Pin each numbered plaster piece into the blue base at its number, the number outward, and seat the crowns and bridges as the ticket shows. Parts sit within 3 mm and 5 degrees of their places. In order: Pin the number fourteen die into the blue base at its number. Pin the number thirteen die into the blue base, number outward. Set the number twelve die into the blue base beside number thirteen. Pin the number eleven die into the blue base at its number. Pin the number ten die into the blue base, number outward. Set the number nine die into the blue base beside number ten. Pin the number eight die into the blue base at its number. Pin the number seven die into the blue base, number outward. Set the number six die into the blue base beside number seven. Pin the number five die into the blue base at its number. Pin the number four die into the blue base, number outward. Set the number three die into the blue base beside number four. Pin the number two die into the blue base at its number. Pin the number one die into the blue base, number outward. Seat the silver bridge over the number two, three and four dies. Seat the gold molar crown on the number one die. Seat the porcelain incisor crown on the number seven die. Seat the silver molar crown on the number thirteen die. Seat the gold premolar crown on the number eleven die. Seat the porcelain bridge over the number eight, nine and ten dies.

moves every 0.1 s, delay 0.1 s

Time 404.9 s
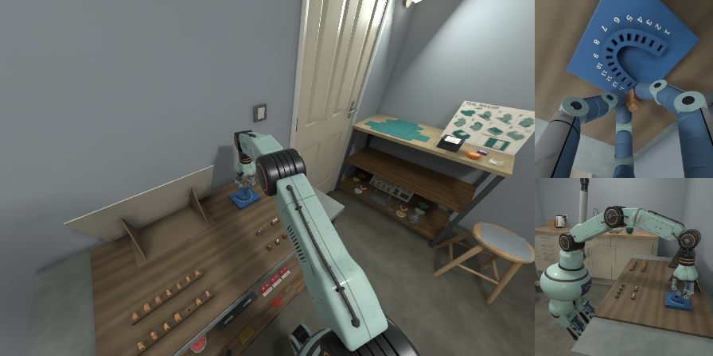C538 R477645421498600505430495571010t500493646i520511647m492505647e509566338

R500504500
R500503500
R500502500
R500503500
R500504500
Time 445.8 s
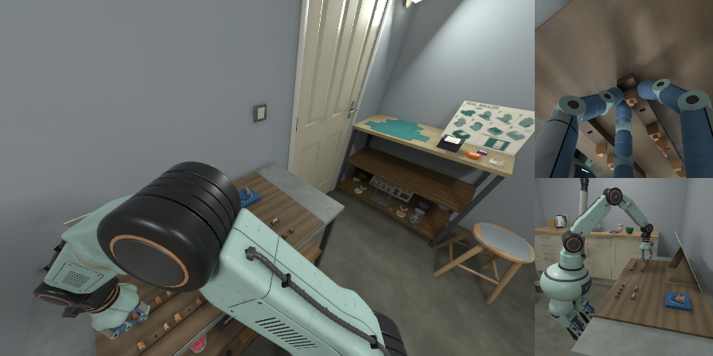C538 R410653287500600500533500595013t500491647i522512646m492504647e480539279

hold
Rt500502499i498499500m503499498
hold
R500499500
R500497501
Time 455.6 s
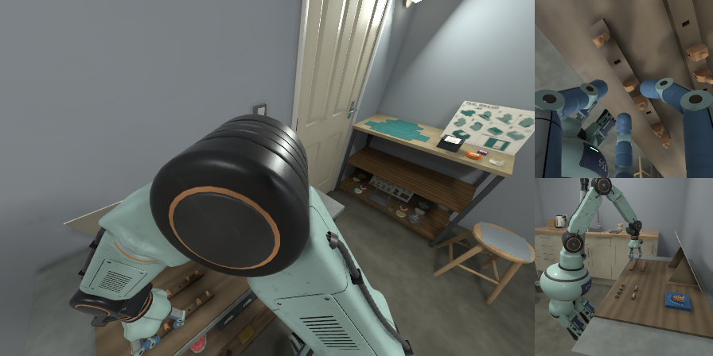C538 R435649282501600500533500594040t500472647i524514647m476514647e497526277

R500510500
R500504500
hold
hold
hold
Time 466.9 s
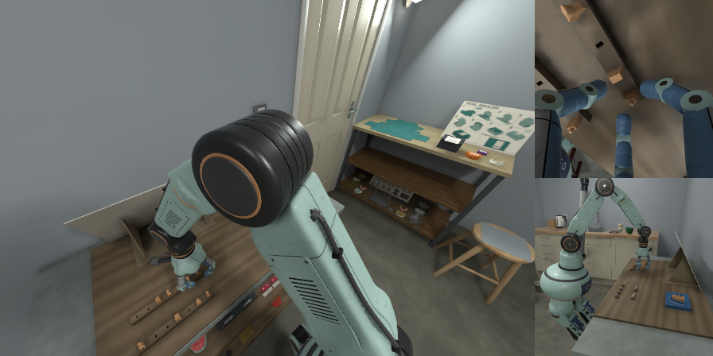C538 R444653317500600500533500594040t500472647i524514647m476514647e499529290

R500500500
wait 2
R501500500
Rt500505500i496497500m504498500
hold
Rt500505500i496497500m504498500
Rt500505500i495498500m504497500
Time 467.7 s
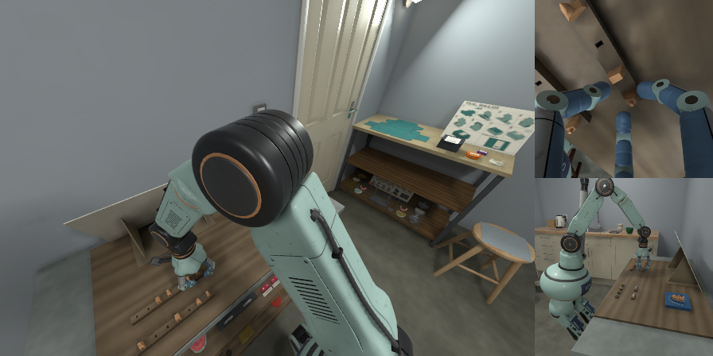C538 R444653317500600500533500594032t500476646i521512647m479512647e499529290

Rt500505500i498499500m504497500
Rt500505500i500501500m504497500
Rt500505500i501500500m505498500
Rt500505500m505498500
Rt500505500m505498500
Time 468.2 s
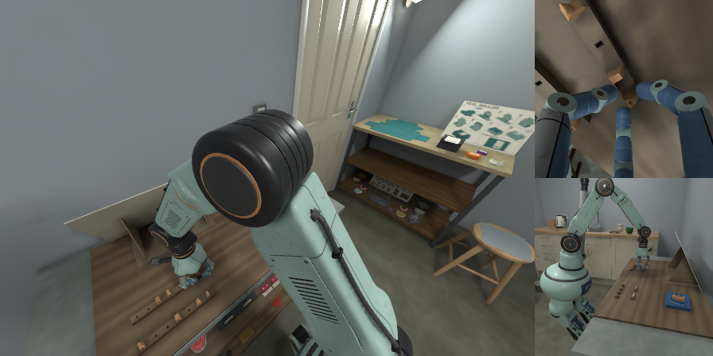C538 R444653317500600500533500594022t500484647i520512647m484509647e499529290

Rt500505500m505497500
Rt500505500m505497500
Rt500505500m505497500
Rt500505500m505497500
Rt500501500i497498499m502499499
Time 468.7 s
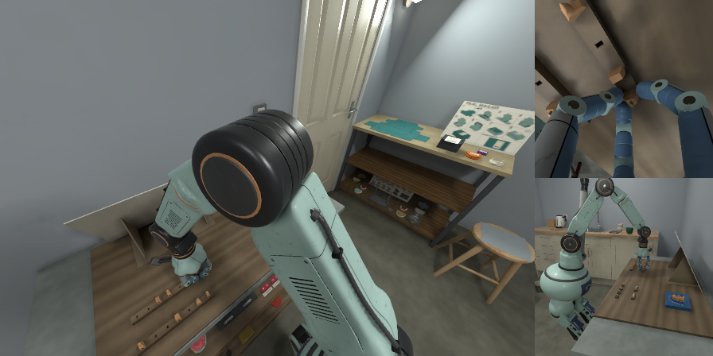C538 R444653317500600500533500594013t500491647i521512647m491505647e499529290

Rt500499499
Rm501501499
R500499500t500500499m501501499
R500497500
R500495500
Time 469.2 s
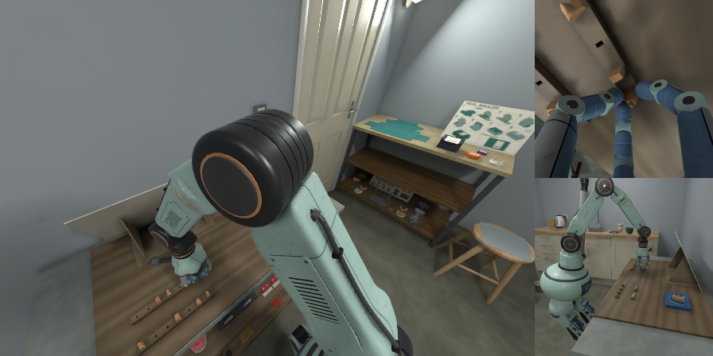C538 R444653317500600500533500594012t500490646i520511647m491505647e499529290

R500494500
R500494500m500501500
R500494500
R500496500
R500498500i498500499m501499499
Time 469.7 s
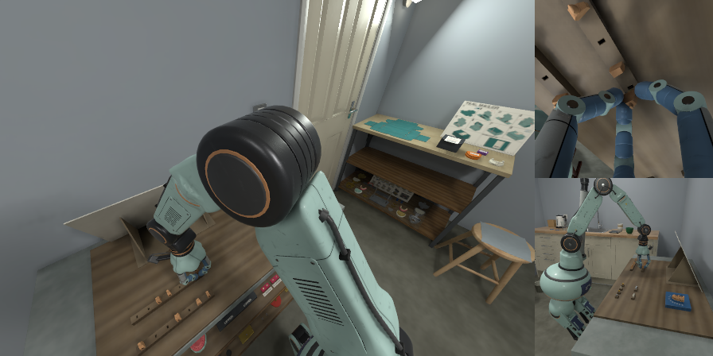C538 R444650317500600500533500594012t500490646i519510647m491506647e501527289

hold
hold
R500493501
R501486502
R505481509
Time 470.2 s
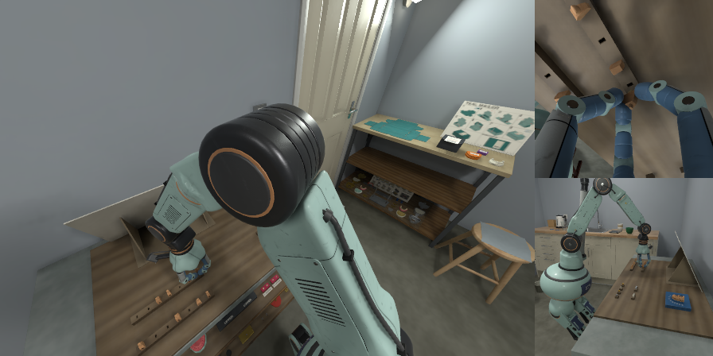C538 R444647317500600500533500594012t500491646i519511646m491505646e502527289

R509480518
R516485531500501499500
R522493543
R526498552
R529500556500501499500
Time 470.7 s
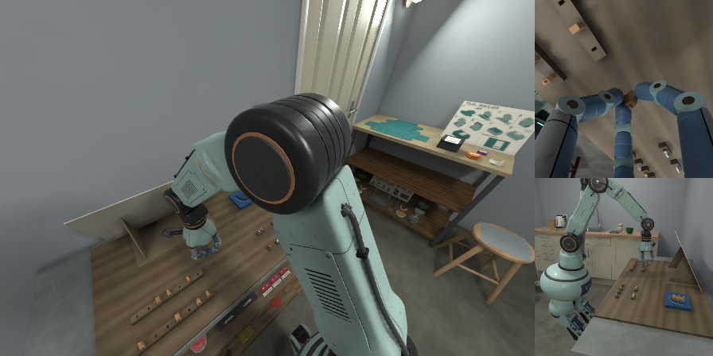C538 R453640333500600500534500594012t500491646i519511646m491505646e507525291

R528500557500501499500
R527500558
R527501558500500499500
R526501558500501498500
R524501560
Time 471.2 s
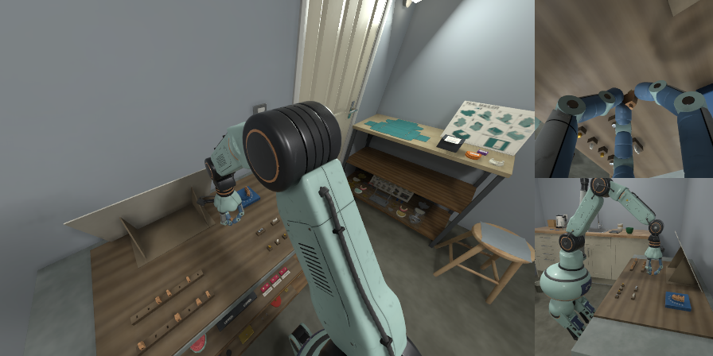C538 R468640365501600498535501594012t500491646i519511646m491505646e509530304

R522501560
R520501561501501499500
R515500558
R507501550
R500501540
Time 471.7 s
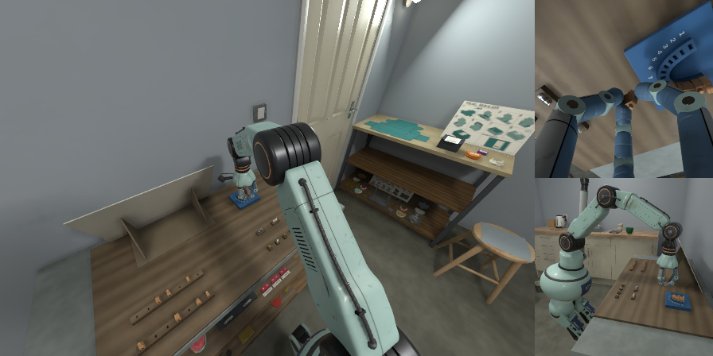C538 R479640397503600498537501593012t500491646i519511646m491505646e510544323

R496501525
R496500511
R497500503
hold
hold
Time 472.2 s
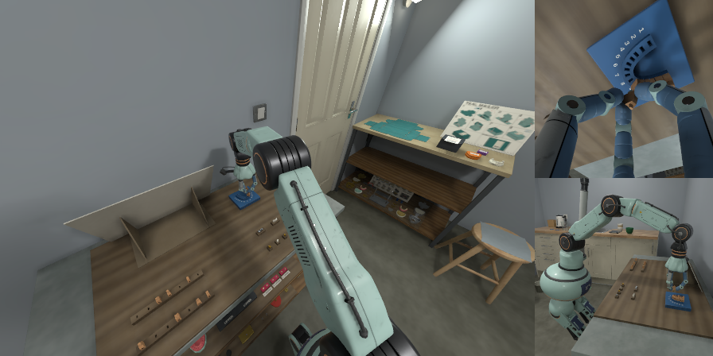C538 R477640407503600499537500593012t500491646i519511646m491505646e509554331

R500500500500501500500
hold
hold
R499503500500502500500
R499507500499503501500
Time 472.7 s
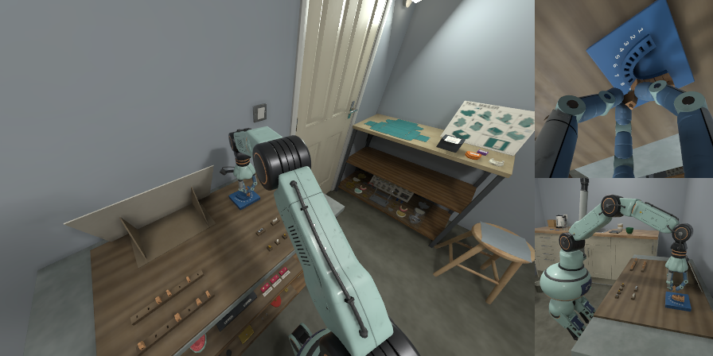C538 R477640407503600499538500593012t500491646i519511646m491505646e509554331

R499509500
R500510500
R501510500
R501509501
R501506501
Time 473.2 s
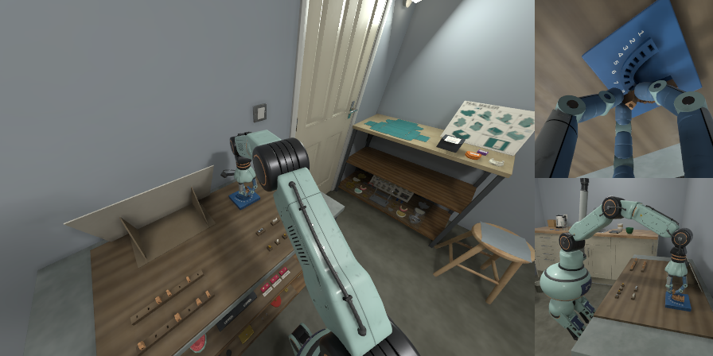C538 R477645407502600498540501592012t500491646i519511646m491505646e508556332

R501504501
hold
R500502500
R500503500
R500504500
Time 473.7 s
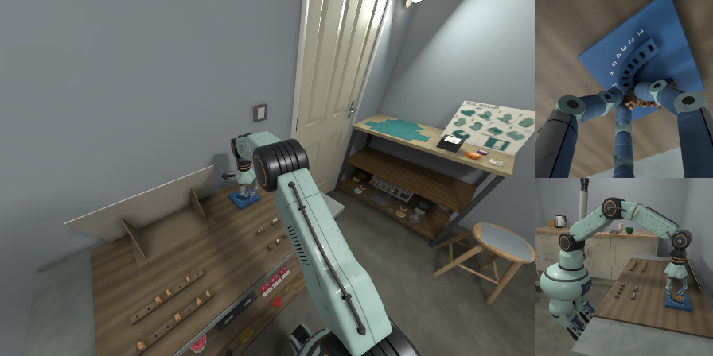C538 R477647407502600498540501592012t500491646i519511646m491505646e508557333

R500505500
R500504500
R500502500
R500501500
hold
hold
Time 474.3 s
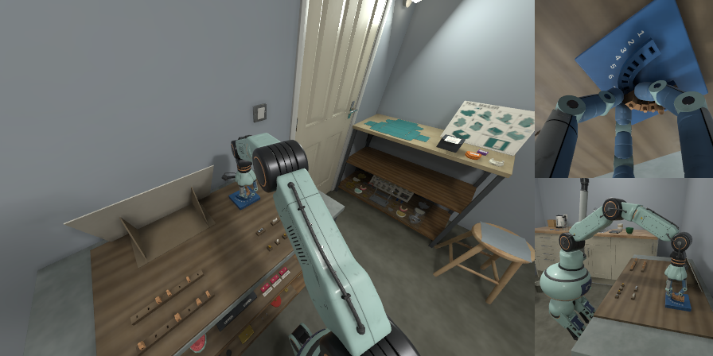C538 R477649407502600498540501592011t500491646i519511646m491505646e508558333

hold
R500501500t500496500i501500500m497502500
Rt500488501i503502500m490506501
Rt500483500i505503500m486509500
Rt500486500m488507500
hold
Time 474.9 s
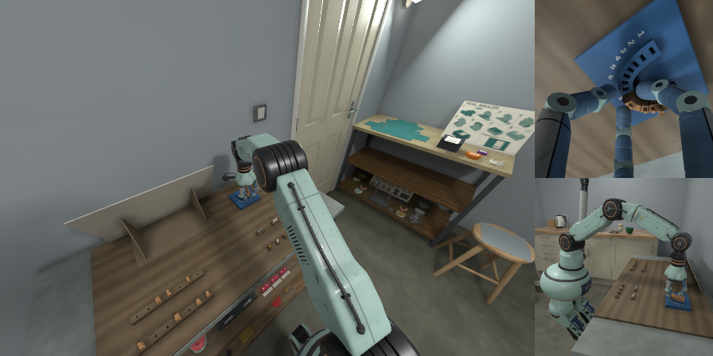C538 R477649407502600498540501592027t500480647i521512646m483510647e508558333

hold
R500494500
R500487500
R501482497
R502481492
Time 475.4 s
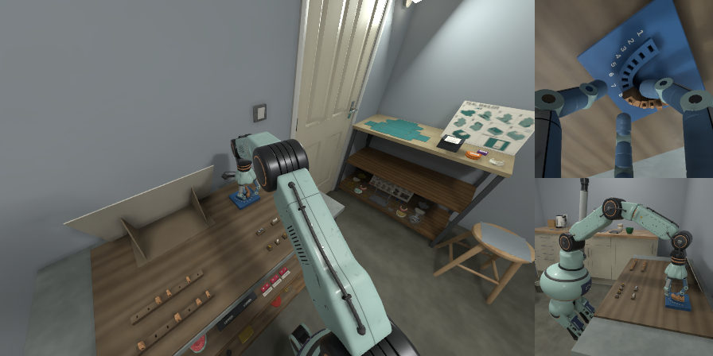C538 R477647407502600498540501592039t500472647i524514646m476514646e508557333

R500486479
R498493464
R494497450500499500500
R490499441
R487500437500499500500
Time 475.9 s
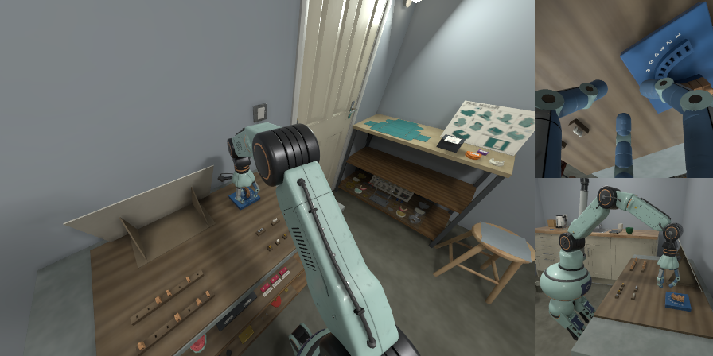C538 R476641392502600499539501592040t500472646i524514646m476514646e510543321

R485500435
R485499436499499500500
R485499438499498501500
R483499438
R482500437500499500500
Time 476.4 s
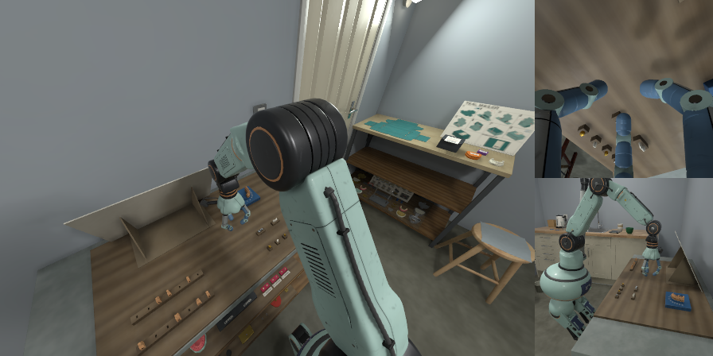C538 R469641357501600499537500593040t500472646i524514646m476514646e511528301

R482500437500499500500
R483500437
R482499437499499500500
R482500439499498501500
R482501441
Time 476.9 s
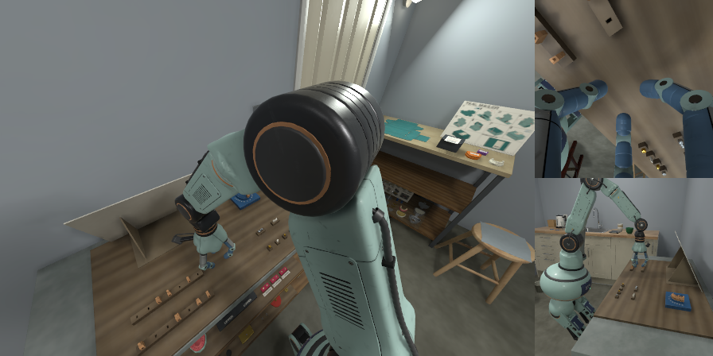C538 R459641322501600500535499594040t500472646i524514646m476514646e513521286

R484503449
R488509462499499500500
R492516475
R495521488
R498522497
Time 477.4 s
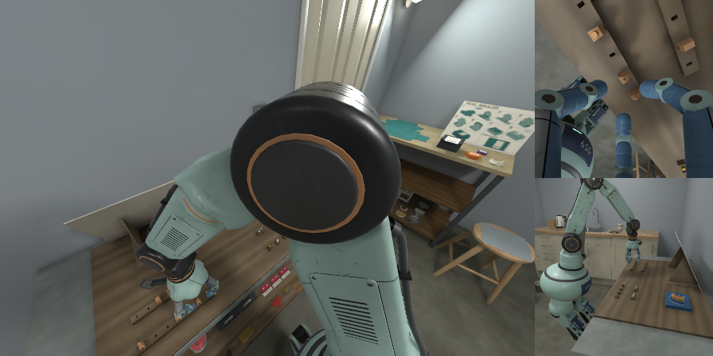C538 R452645298501600500533499594040t500472646i524514646m476514646e510520281

R500518500
R501512500
R500507500
hold
hold
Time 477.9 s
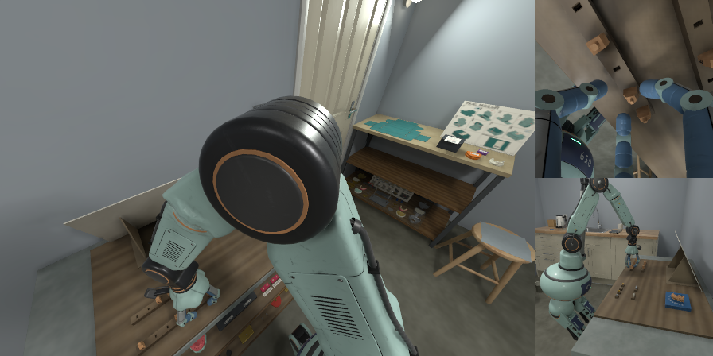C538 R452653297501600500533500594040t500472646i524514646m476514646e504523282

hold
Rt500505500i496498500m504498500
R500500500
Rt500505500i496498500m504498500
Rt500505500i496498500m504498500
Rt500505500i500500501m504498500
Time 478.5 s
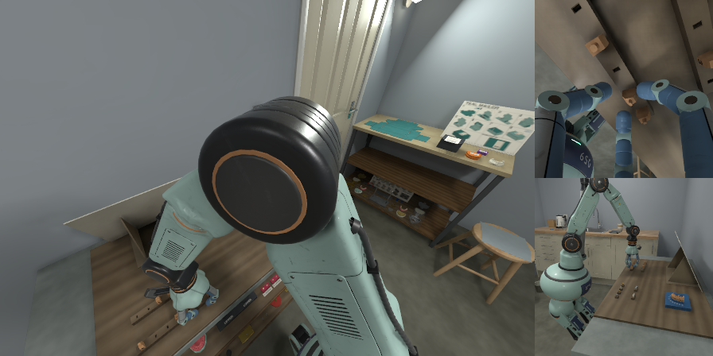C538 R452653297500600500533500594030t500477646i521512647m480512646e504523282

Rt500505500i501500500m504498500
Rt500505500m504498500
Rt500505500m504498500
Rt500505500m504498500
Rt500505500m504498500
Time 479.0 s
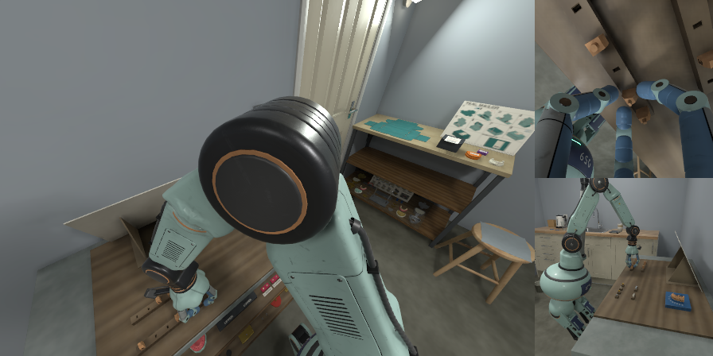C538 R452653297500600500533500594021t500486647i521512647m485509646e504523282

Rt500505500m504497500
Rt500505500m504497500
Rt500505500m504497500
Rt500499500m505498500
Rt500498500m505498500
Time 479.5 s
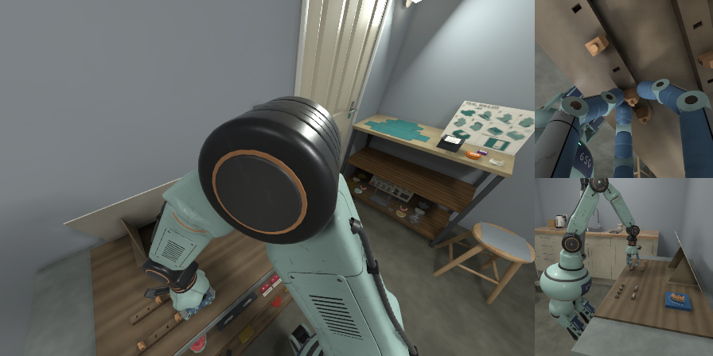C538 R452653297500600500533500594012t500492647i522512647m491505647e504523282

Rt500501500m501500500
Rt500503499i498499499m501500498
hold
hold
hold
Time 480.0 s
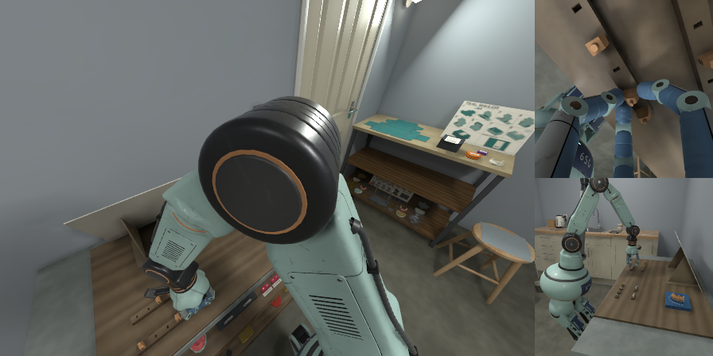C538 R452653297500600500533500594011t500492647i521512646m492504646e504523282

R500499500
R500497500
R500495500
R500494500
R500494500
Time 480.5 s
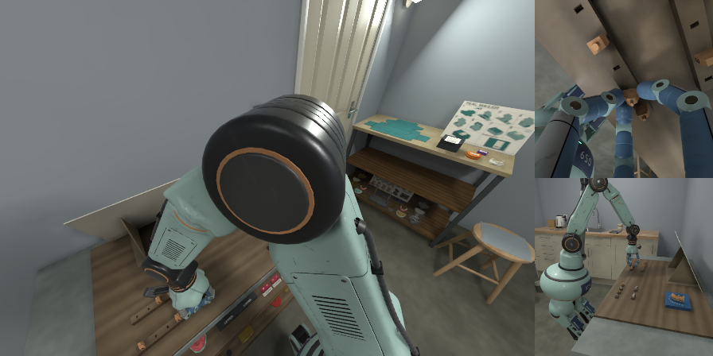C538 R452652297500600500533500594011t500492646i521512646m492505646e505523282

R500494500
R500496500
R500498500
hold
hold
R500494501
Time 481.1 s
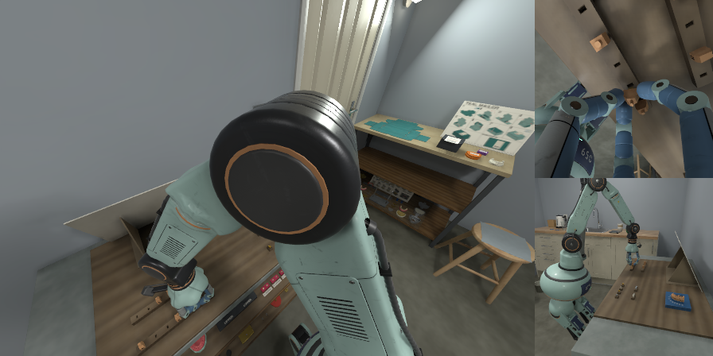C538 R452649297500600500533500594011t500492646i521512646m492505646e507522281

R501486502
R504481509
R507480519500501500500
R511485534
R515492548500502499500
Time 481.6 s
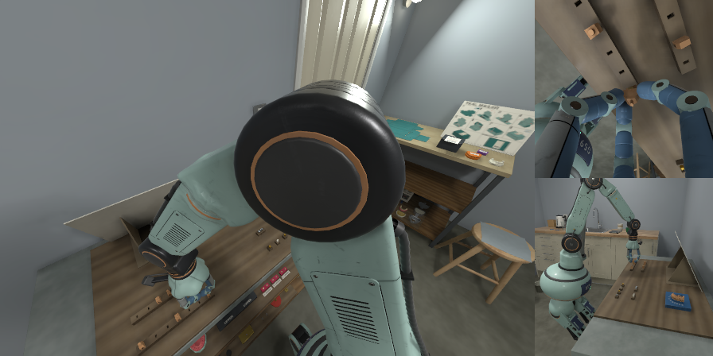C538 R453642301500600500534500594011t500493646i521512646m492505646e512519281

R519498556
R520500560500502499500
R520500560501503499500
R519500561501502499500
R518501561501502499500
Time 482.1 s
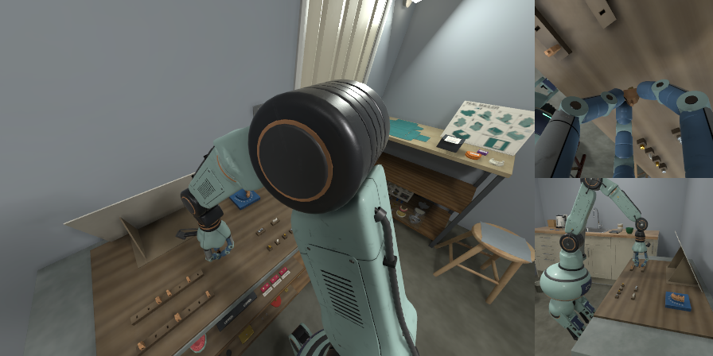C538 R463640331501600499538501593011t500493646i521512646m492505646e514521289

R518501563501502499500
R518501563501502499500
R517501562501502499500
R516501564501503499500
R513501564
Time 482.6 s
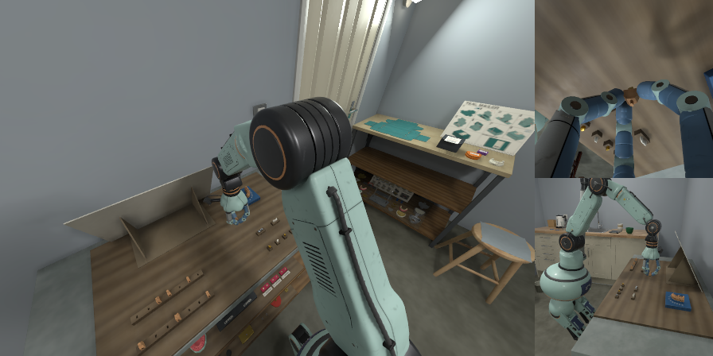C538 R473640365502600499541500591011t500493646i521512646m492505646e511530305

R510501564501502500500
R507501561501502500500
R501501552501502499500
R495501540
R493501524501501500500
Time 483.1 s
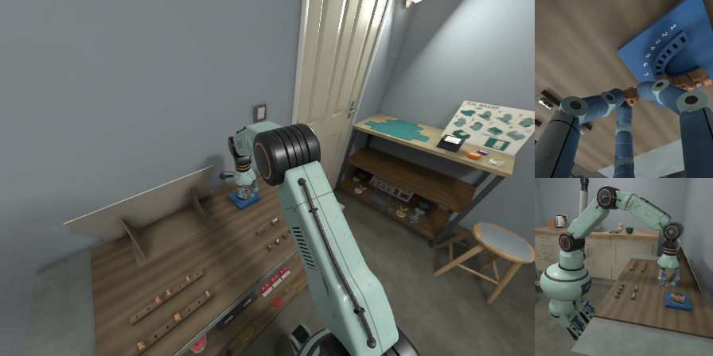C538 R478640398503600498545500589011t500493646i521512646m492505646e510547325

R495501510
R497500503
hold
hold
R500500500
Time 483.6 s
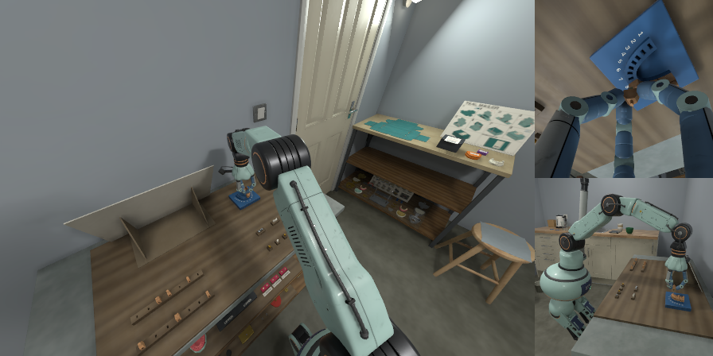C538 R476640405503600499546500589011t500493646i521512646m492505646e508553330

R500501500
R500504500500501500500
R500507500499502500500
R500509500
R500510500
R501510500
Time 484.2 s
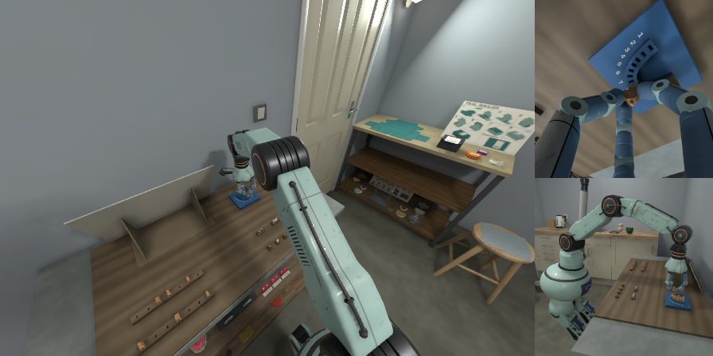C538 R476642405503600498547500588011t500493646i521512646m492505646e508554331

R502508501
R502506501
R501504500
R500503500
R500502500
